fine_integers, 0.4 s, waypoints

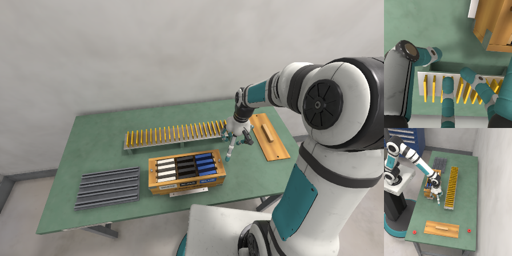R 482 60 170, -1 2 -100, 53 85 1, 37, tips 0 -27 146, 113 -37 129, 16 22 147, -16 22 147, -113 -37 129. Base. Camera 16 196 826, 61 7 -79, 12 -99 0
48207,6038,17004,-8686,-29985,-250,3740,0,-2665,14627,11266,-3692,12880,1560,2182,14651,-1555,2162,14678,-11286,-3670,12911,0,0,0

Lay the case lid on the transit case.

57249,-5804,14840,-2158,-31268,-73,3727,0,-2637,14627,11222,-3646,12907,1517,2139,14652,-1510,2139,14691,-11263,-3614,12915,-16,15,0
